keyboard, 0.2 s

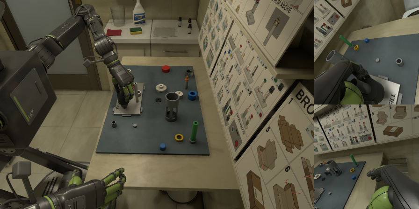R -156 494 280, 1 57 82, 100 1 -2, 96, tips 15 -12 123, 21 106 124, 4 106 125, -13 107 122, -28 104 102. L -153 580 708, 0 100 1, -74 0 67, 44, tips 16 -16 124, 23 -76 125, 6 -73 125, -10 -43 56, -22 -42 51. Base. Camera 674, 0 67 74, 100 0 0

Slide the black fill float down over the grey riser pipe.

L> f2 x15
